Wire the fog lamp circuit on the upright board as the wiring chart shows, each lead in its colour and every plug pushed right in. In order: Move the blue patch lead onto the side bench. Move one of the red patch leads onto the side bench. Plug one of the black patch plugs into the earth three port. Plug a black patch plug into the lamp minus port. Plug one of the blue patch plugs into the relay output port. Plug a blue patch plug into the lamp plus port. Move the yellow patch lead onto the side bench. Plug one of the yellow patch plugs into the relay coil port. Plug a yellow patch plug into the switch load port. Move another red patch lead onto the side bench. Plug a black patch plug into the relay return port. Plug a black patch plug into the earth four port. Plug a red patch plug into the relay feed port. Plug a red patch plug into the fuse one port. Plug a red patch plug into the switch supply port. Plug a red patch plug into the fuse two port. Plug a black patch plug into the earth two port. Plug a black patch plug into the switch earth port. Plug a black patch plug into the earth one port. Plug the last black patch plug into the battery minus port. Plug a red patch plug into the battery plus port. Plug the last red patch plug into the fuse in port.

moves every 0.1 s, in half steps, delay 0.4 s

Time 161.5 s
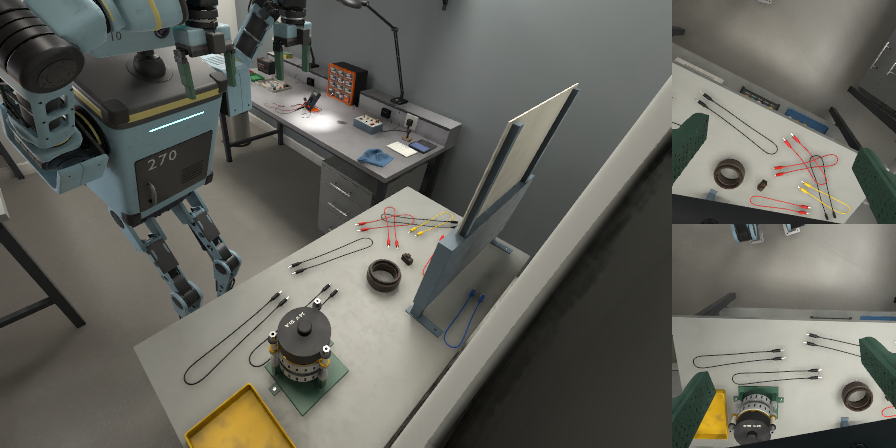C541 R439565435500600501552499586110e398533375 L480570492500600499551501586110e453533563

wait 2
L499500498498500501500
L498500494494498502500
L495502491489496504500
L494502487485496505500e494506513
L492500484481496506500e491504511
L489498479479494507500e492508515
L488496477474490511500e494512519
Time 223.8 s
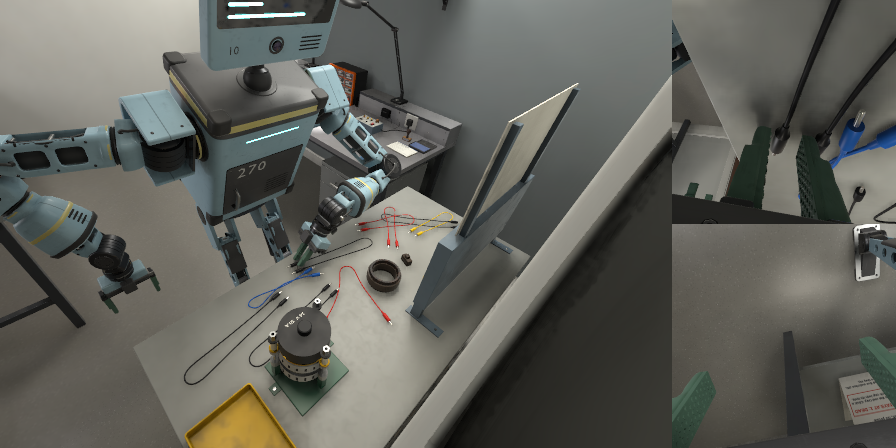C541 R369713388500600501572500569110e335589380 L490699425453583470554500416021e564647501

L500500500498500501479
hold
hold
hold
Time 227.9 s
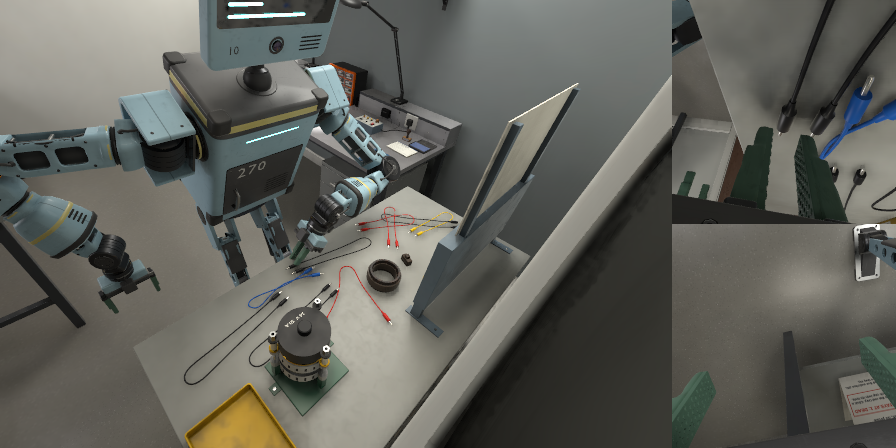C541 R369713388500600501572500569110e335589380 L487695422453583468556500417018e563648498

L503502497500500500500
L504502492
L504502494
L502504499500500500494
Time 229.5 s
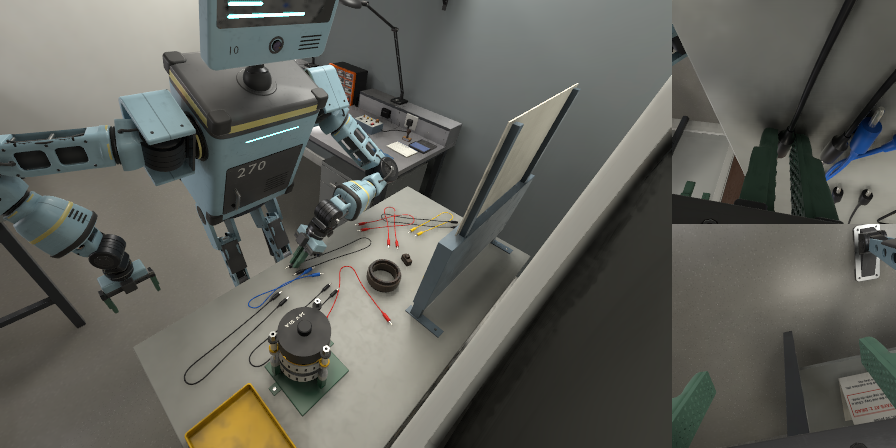C541 R369713388500600501572500569110e335589380 L487700423453583469555500416011e562649499

L532424506503490495500
L554402516506482492500
L576408525509476490500
L598430532511468488500
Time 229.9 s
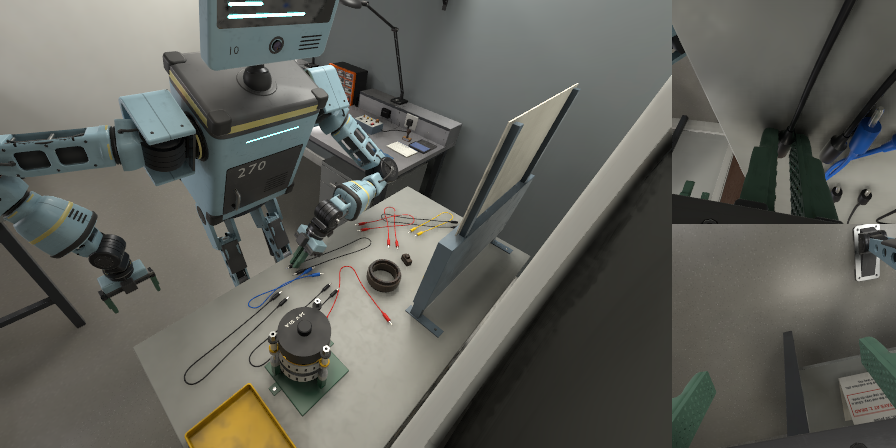C541 R369713388500600501572500569110e335589380 L487700423453583469556500417011e562649499

L616458537514462487500e538436563
L625482540515458489500e529438573
L630494541516458490500
L630500542514456491500
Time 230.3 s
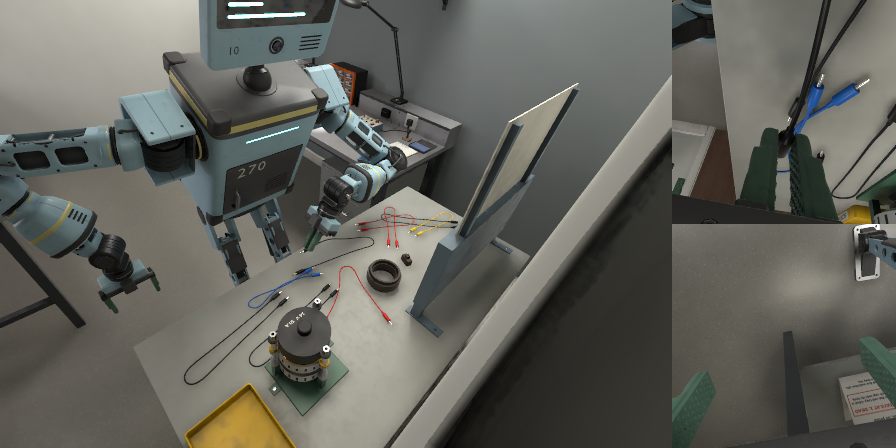C541 R369713388500600501572500569110e335589380 L501680427464587466568499427011e569641503

L630500542513456494500
L628500541509458497500
L627500539508458497500
L627500539506458498500
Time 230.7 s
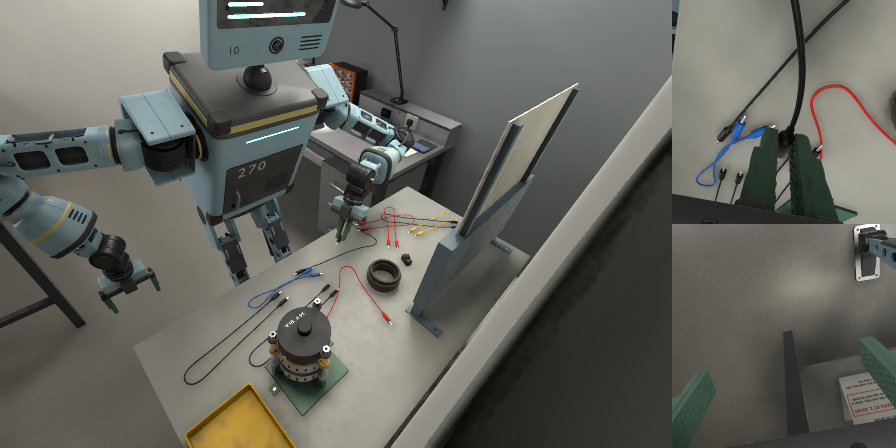C541 R369713388500600501572500569110e335589380 L528676435482593468587500451011e575628518

L628500541502458499500
L628500541497458499500
L628498541495458497500
L628498541490458497500
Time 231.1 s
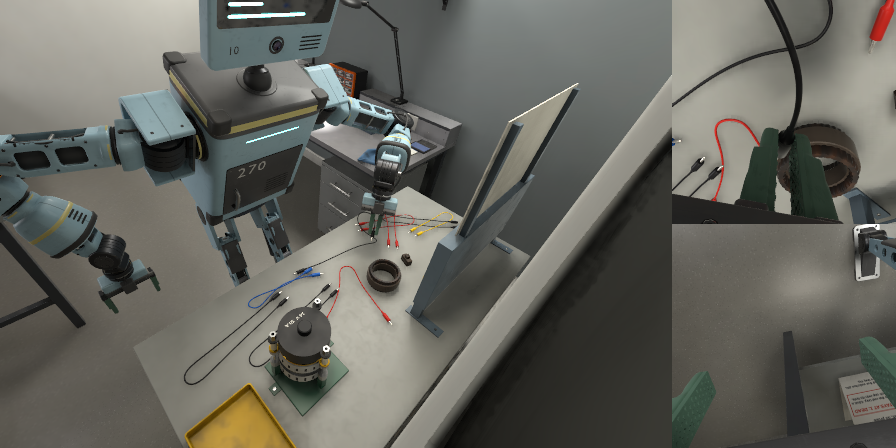C541 R369713388500600501572500569110e335589380 L556677444495596471598500482011e575618534

L628500541489458498500
L628500541486458496500
L628498541485456494500
L628498541484456491500e497486510
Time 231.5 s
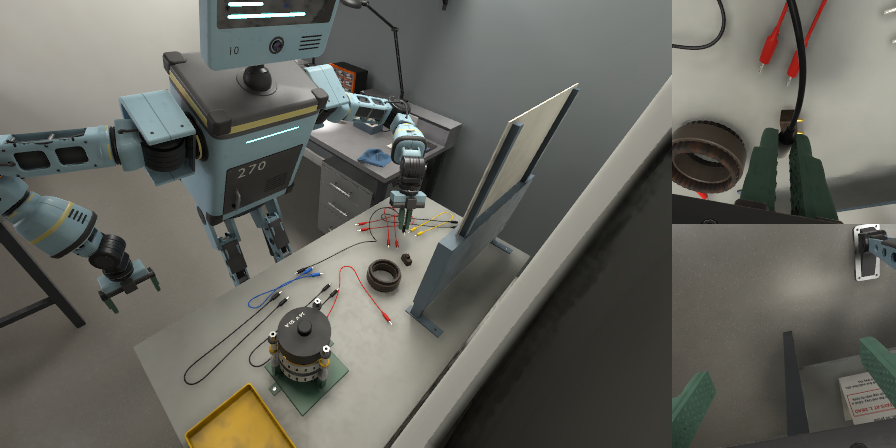C541 R369713388500600501572500569110e335589380 L584676453505595469599499513011e572610545

L628498541484458489500
L626498535483460487500
L618500525485464488500
L593500500490476491500
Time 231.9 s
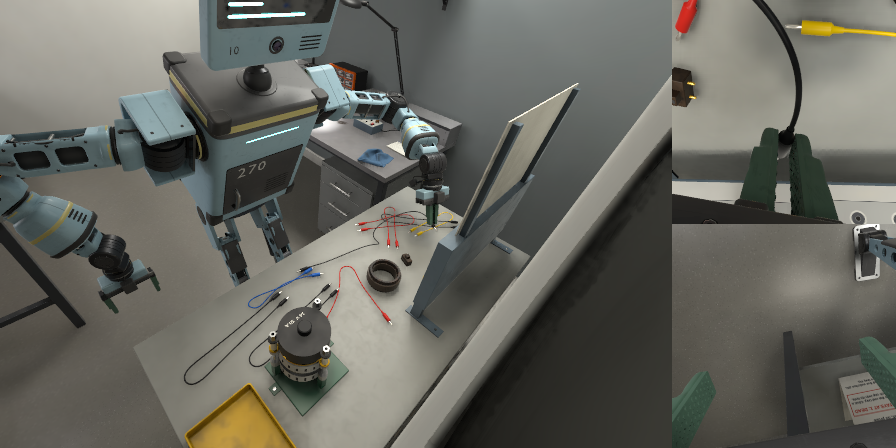C541 R369713388500600501572500569110e335589380 L611677462519591463590500545011e570606550

L564498478494488494500
L533500478
hold
hold
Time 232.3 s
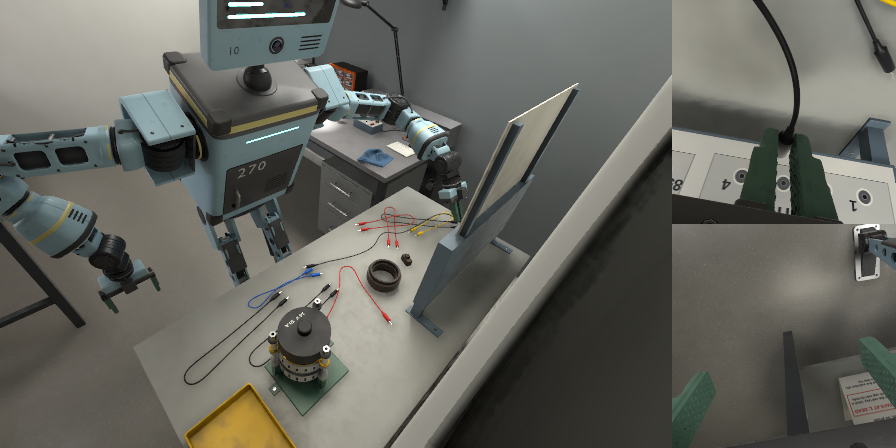C541 R369713388500600501572500569110e335589380 L638677469536585461574499568011e570607549

hold
L499500498
hold
hold
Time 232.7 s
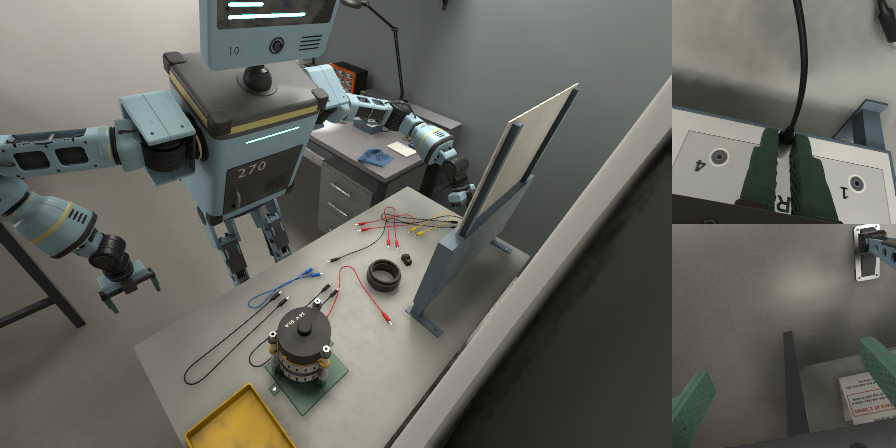C541 R369713388500600501572500569110e335589380 L644677466540583461571499570011e573611543

L499500498
hold
L501500497
hold
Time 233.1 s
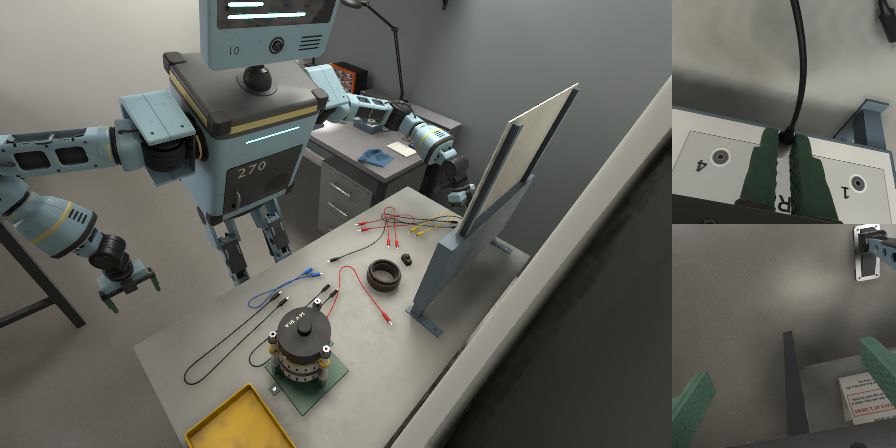C541 R369713388500600501572500569110e335589380 L644677466539583461572499570011e573611543

hold
L508500485
L518500471
L517500475502498499500
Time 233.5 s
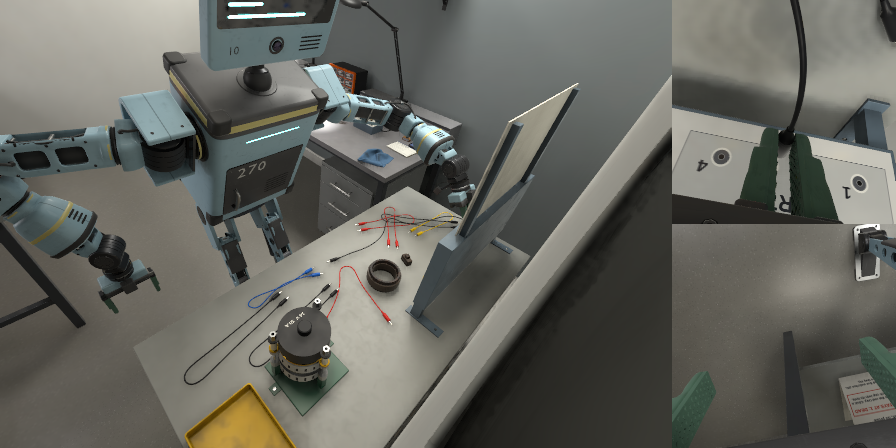C541 R369713388500600501572500569110e335589380 L644677465539583460572499570011e573611543

L513500487
L508500491
L508500491
L506500494
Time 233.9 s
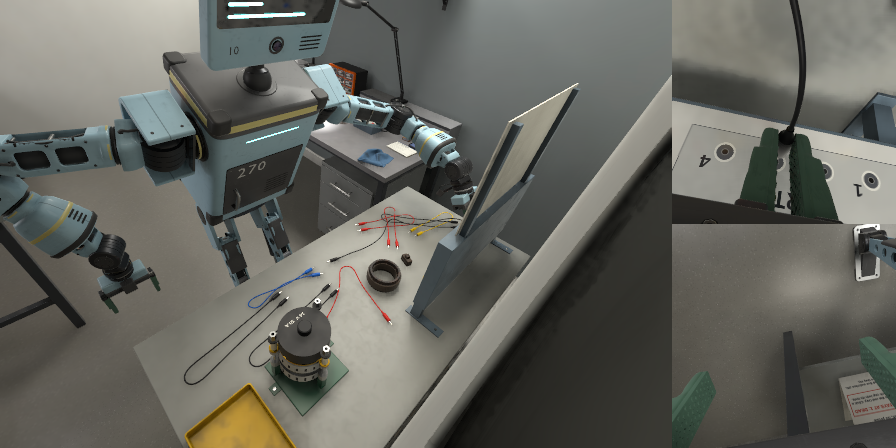C541 R369713388500600501572500569110e335589380 L646677461539583461572499570011e574613540

hold
hold
L506502494
L508502491
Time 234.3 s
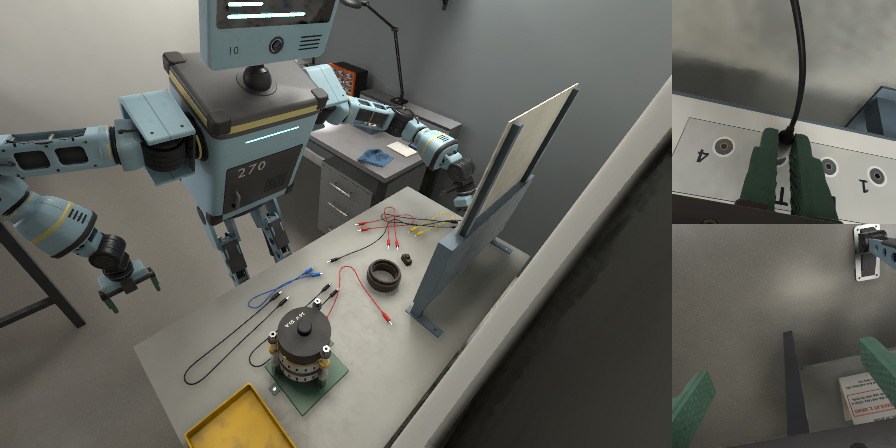C541 R369713388500600501572500569110e335589380 L648677460540583462571498570011e575614537

hold
hold
hold
L509502490
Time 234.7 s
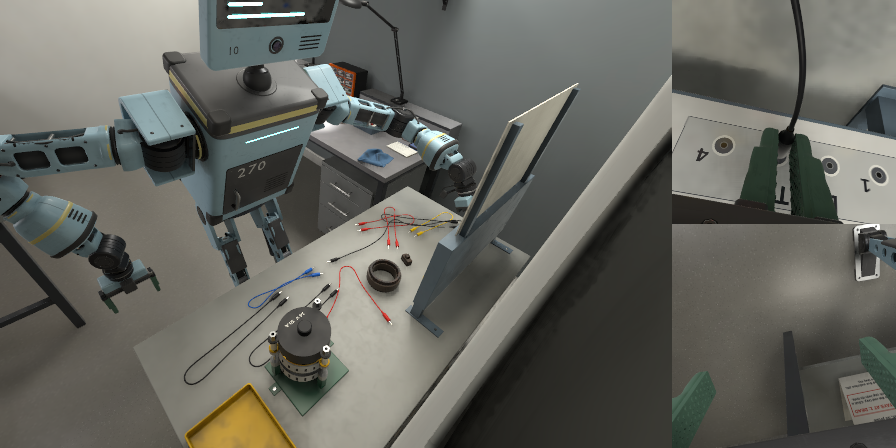C541 R369713388500600501572500569110e335589380 L648677459540583462571499570011e575614536

L516502484
L520502478
L523500475
L519500481
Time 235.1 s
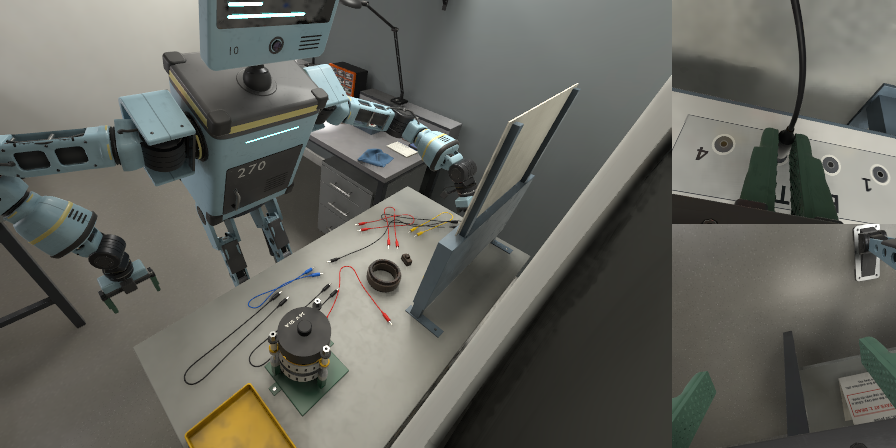C541 R369713388500600501572500569110e335589380 L648677459540583462571498570011e575614535

L518500483
L511500490
L504500494
L504500494
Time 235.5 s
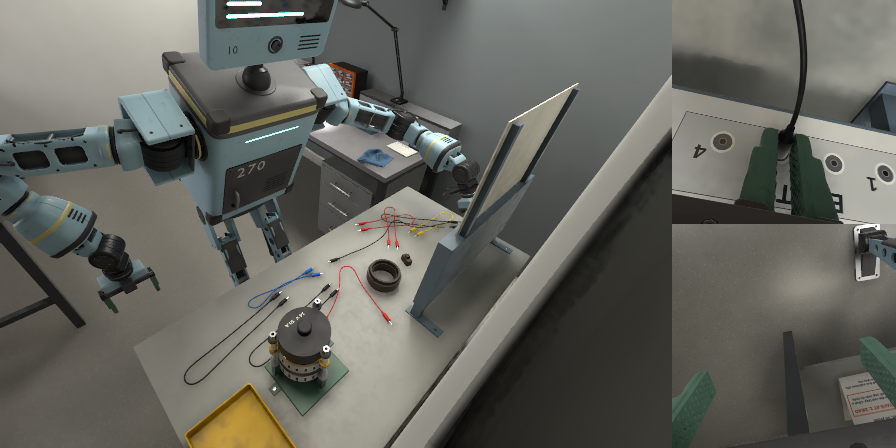C541 R369713388500600500572500570110e335589380 L650677458538585463571499570011e576616532

hold
hold
L500500500500500500500
hold
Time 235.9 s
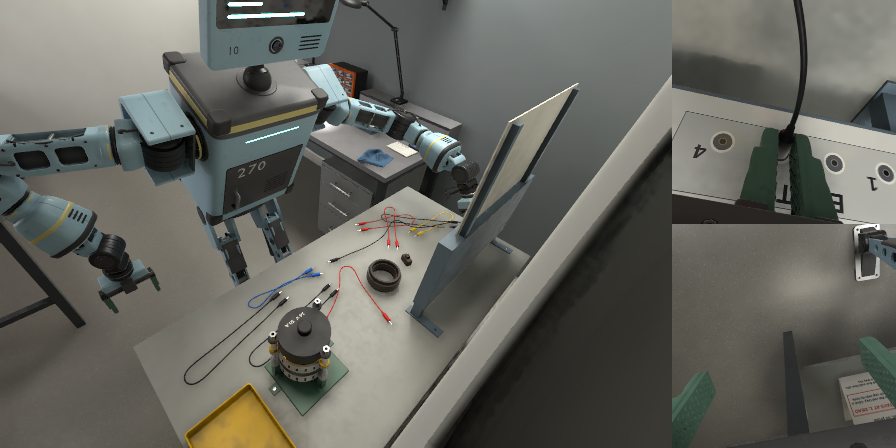C541 R369713388500600501572500569110e335589380 L650677458539584463571498570011e576615533

hold
hold
L500500500500500500510
L500500500500500500506
hold
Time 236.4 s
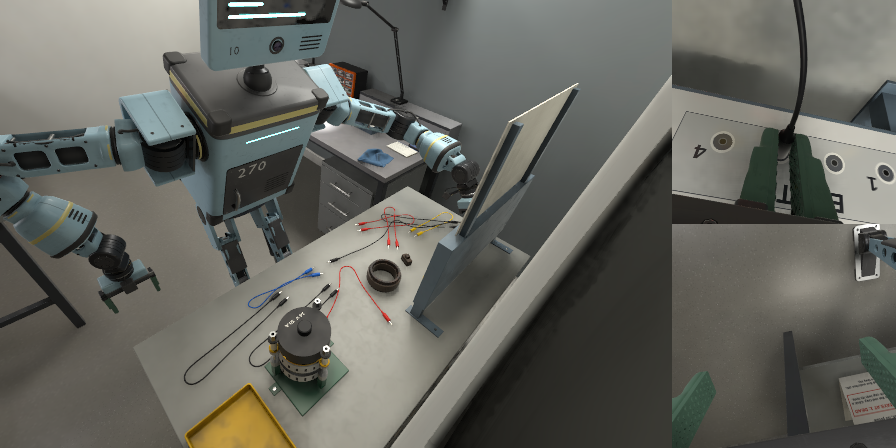C541 R369713388500600501572500569110e335589380 L650677458539584463571498570011e576615533

hold
L488492502497504499500
L457470510496512499500
L420462512497522499505
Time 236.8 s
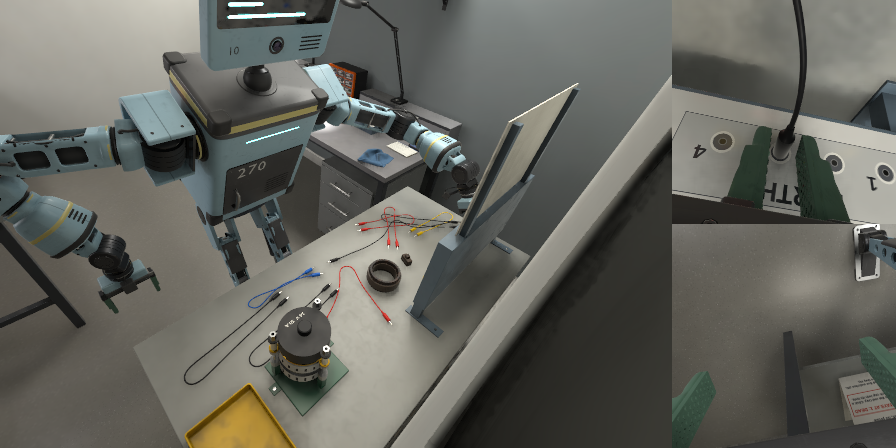C541 R369713388500600501572500569110e335589380 L650677458539584463571498570019e576615533

L385482503499538498500
L367506488500550500500
L365518474501556502500
L364522466501558502500
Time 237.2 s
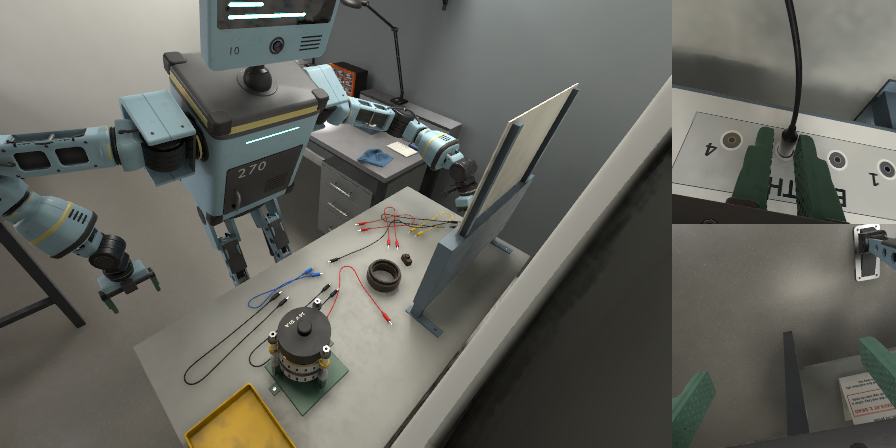C541 R369713388500600501572500569110e335589380 L646674459538583460574499567017e575613538

L363522464498558501500
L363522464498560501500
L365524463500560500500
L364524461500560500500
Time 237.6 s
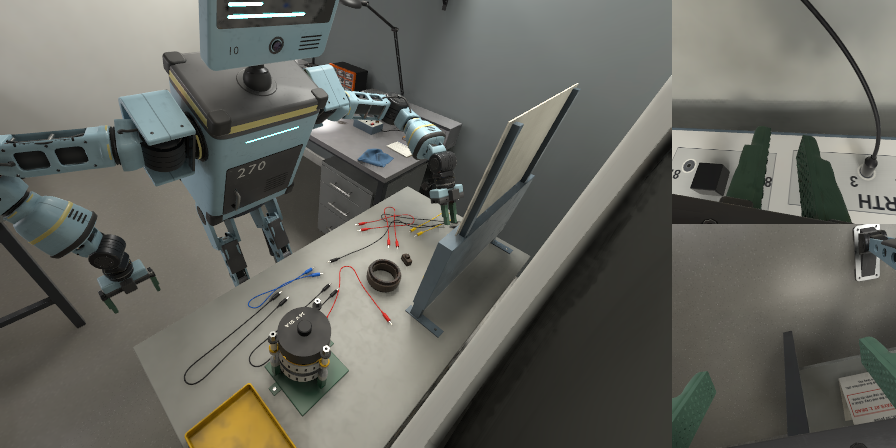C541 R369713388500600501572500569110e335589380 L619673457523583449592499540022e570607550

L364522461501558502500e511524475
L365522463501558502500
L367520463500558500500
L366522465501558502500
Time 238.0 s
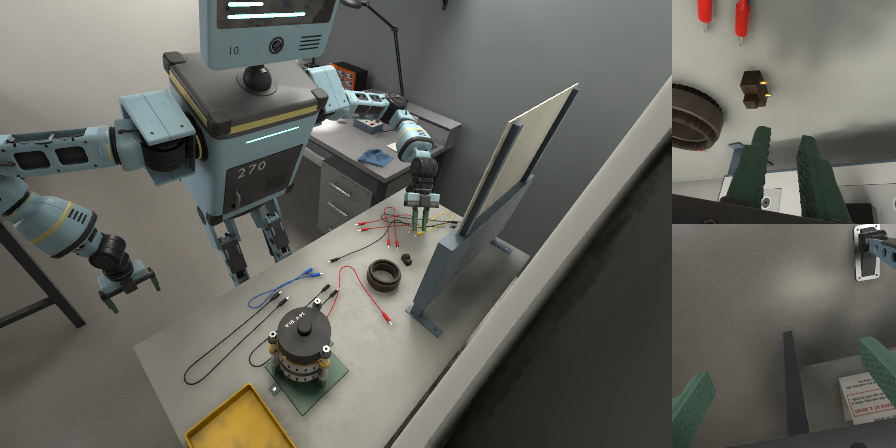C541 R369713388500600501572500569110e335589380 L590678449499583444600499497022e569608551

L368522465501558502500
L370522466501556502500
L375522466500554500500e506552418
L393526471500546500500
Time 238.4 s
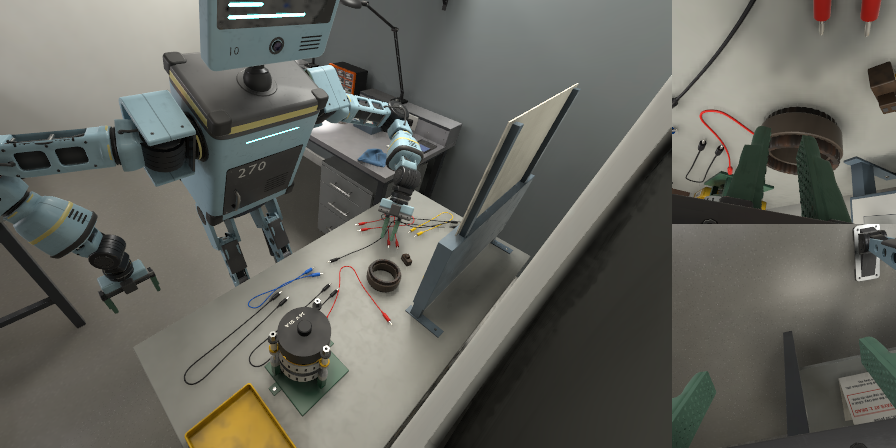C541 R369713388500600501572500569110e335589380 L561682441474583450589500454022e571616543

L428538480500532500500
L458540489500518500500
L482524498
hold
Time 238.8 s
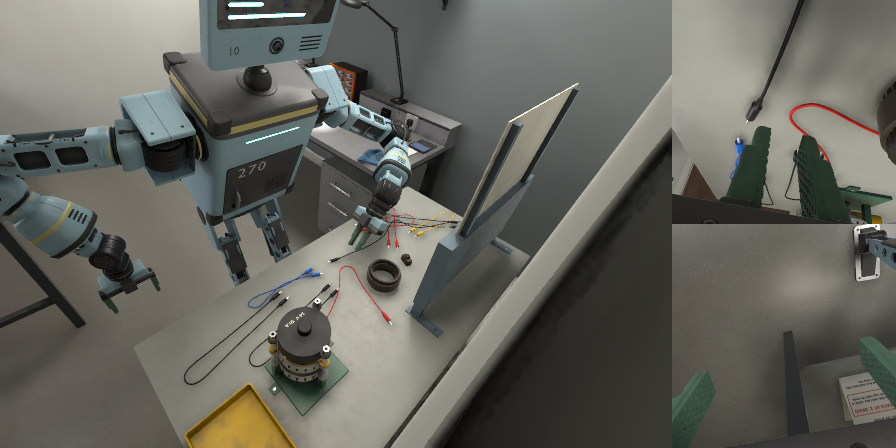C541 R369713388500600501572500569110e335589380 L533687434455582465562500422022e573628528

hold
hold
hold
hold
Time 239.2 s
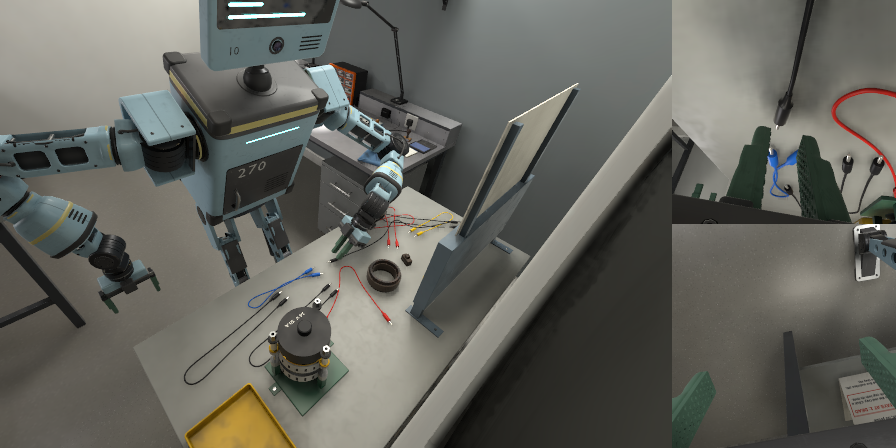C541 R369713388500600501572500569110e335589380 L522694431450582473548500412022e572635519

hold
L502500499
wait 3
L497510505500502500500
L494520508501504497500
L496528506
L498528501
L500524500
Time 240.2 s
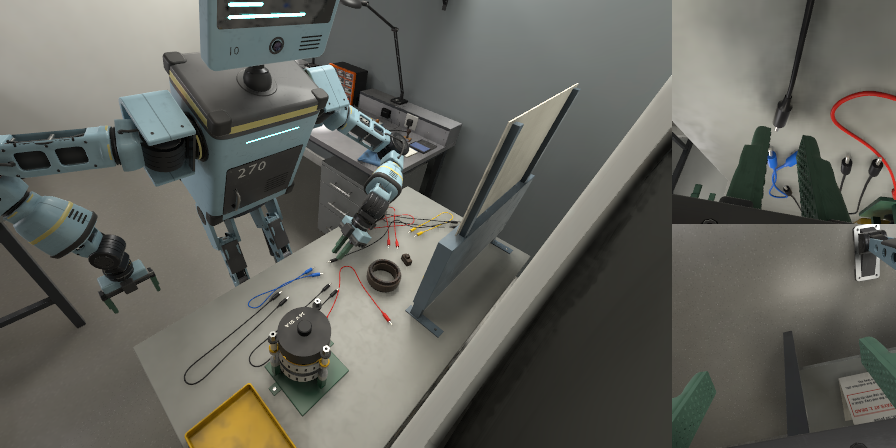C541 R369713388500600501572500569110e335589380 L522694431450582473549500413022e572634519

L500518500
L500510500
hold
L500510500500500500478
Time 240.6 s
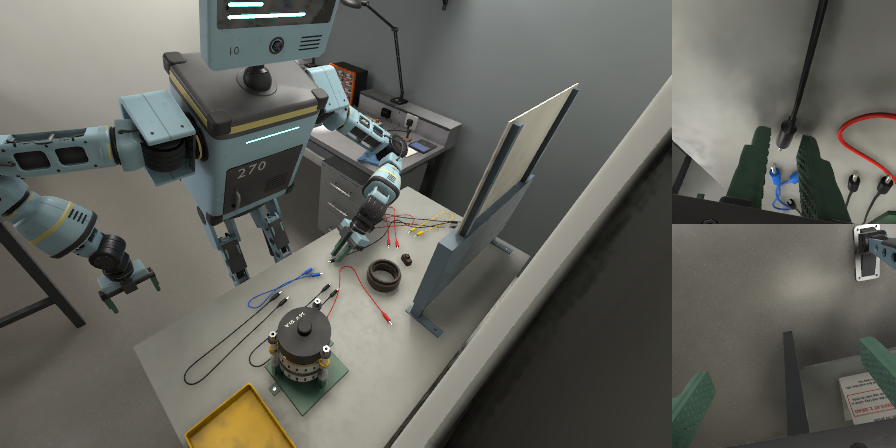C541 R369713388500600501572500569110e335589380 L521699432450583474547501412022e570636519

hold
hold
hold
hold
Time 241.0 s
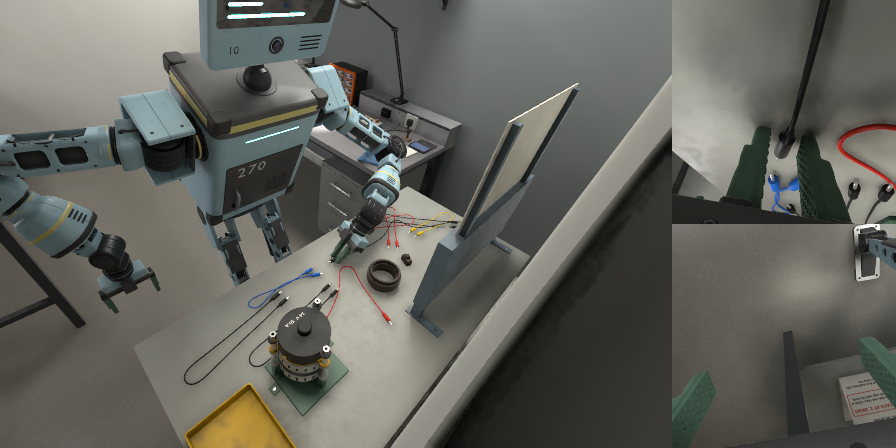C541 R369713388500600501572500569110e335589380 L521700432450583474547500412022e570637519

hold
hold
hold
hold
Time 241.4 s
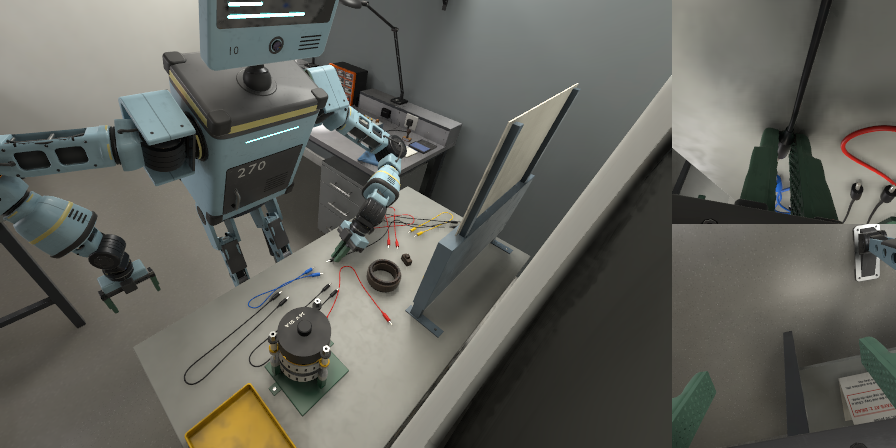C541 R369713388500600501572500569110e335589380 L521700433449582474547501412011e570637519

L507466496499494498500
L515422493499486498500
L528392490500476500500
L542396492500464500500
